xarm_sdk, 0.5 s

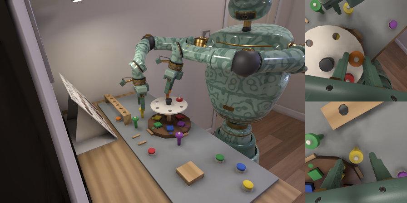R 486 -325 97, 0 0 -100, -43 -90 0, 54. L 392 -216 184, 11 -26 -96, -93 -36 -1, 30. Base. Camera 1019 376 550, -59 -67 -45, -73 68 -5
right.set_servo_cartesian([486.1, -324.9, 97.1, 179.9, 0.2, -25.3])
right.set_gripper_position(416)
left.set_servo_cartesian([391.5, -215.6, 183.6, -179.5, -16.3, -69.3])
left.set_gripper_position(230)
base.move(0.0, 0.0, 0.0)

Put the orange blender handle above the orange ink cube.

right.set_servo_cartesian([485.1, -324.8, 76.2, 180.0, 0.1, -25.3])
left.set_servo_cartesian([392.1, -215.1, 151.5, -179.5, -16.3, -69.3])
left.set_gripper_position(152)
